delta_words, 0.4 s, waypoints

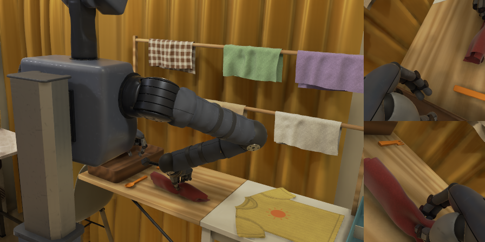R 10 645 1285, 9 97 24, 32 -26 91, 1, tips 16 40 123, 23 56 124, 7 57 124, -10 43 56, -22 42 51. L -183 578 1456, 0 100 0, -96 0 -29, 26, tips 15 -26 124, 24 -67 126, 6 -68 125, -10 -40 66, -21 -39 59. Base. Camera 680, 1 28 96, 100 -4 0

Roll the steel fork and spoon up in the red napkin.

R down 2 away 1 tipnear 7 tipleft 3 close 1t500513495i499496498m499494497r500500500l501499501 L right 0 open 1t500501500i500499500m501501501r500500499l500500500 B500500500
